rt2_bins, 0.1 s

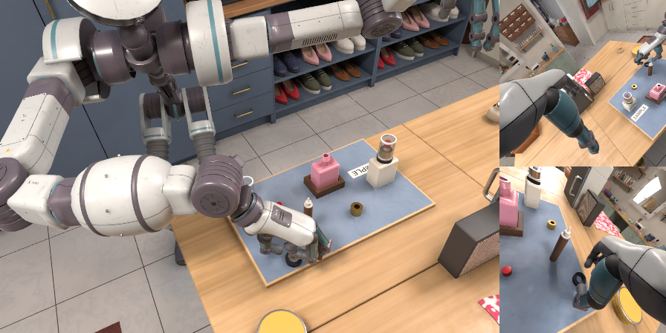R 718 301 912, 1 4 -100, 36 93 5, 28, tips 24 25 133, 25 91 135, 9 54 93. L 456 699 1233, 0 0 -100, -100 0 0, 119, tips 21 14 152, 30 -130 154, 6 -130 154. Camera 1145 214 1606, -71 3 -70, 13 99 -8

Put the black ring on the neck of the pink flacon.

0 128 128 123 126 127 130 196 128 128 128 128 128 128 128 128 128 128 128 128 128 128 128 0 128 128 128 128 128 128 128 128 128
